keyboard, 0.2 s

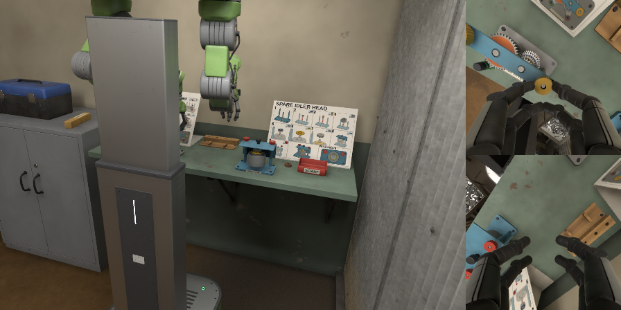R 1 423 1545, 0 100 0, -46 0 89, 39, tips 18 -28 146, 18 28 146, -18 27 146, -18 -27 146. L -255 488 1508, 0 100 0, 96 0 28, 22, tips 18 19 146, 18 -19 146, -18 -5 141, -18 5 141. Base. Camera 626, 2 37 93, 100 -4 0

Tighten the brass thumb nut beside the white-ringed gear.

R> x1 L> a8 r1 e23 x15
